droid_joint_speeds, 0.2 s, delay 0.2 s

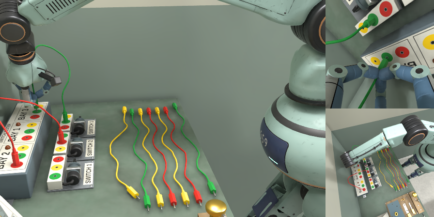R joints 5 56 53 -29 63 -17, 650 -177 101, 1 -45 -89, 91 38 -18, 1, tips 0 -9 133, 6 3 131, -8 6 134. Torso joints 273. Base. Camera 455 749 483, -14 -90 -42, -99 15 0

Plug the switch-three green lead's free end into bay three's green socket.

[0.01, 0.00, -0.02, 0.06, 0.02, -0.09, 1.00, 0.000, 0.000, 0.000, 0.000, 0.000, 0.000, 0.000, 0.000, 0.000, 0.000, 0.000, 0.000, 0.00]
